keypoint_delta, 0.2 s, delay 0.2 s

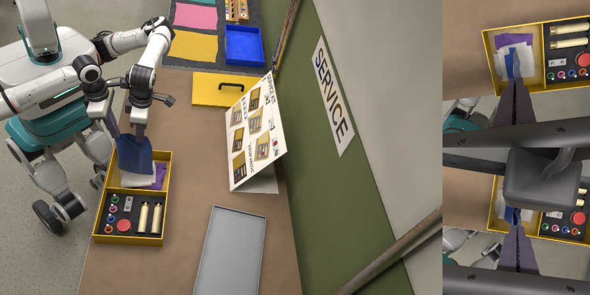R -230 886 753, 19 98 0, 2 0 -100, 2. L -152 900 756, -7 100 0, 2 0 -100, 2. Base. Camera 1131, 10 77 63, 99 -13 0

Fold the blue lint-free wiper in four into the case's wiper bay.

R501523476499501495499501504 L501523476499499504499500495 B500500500
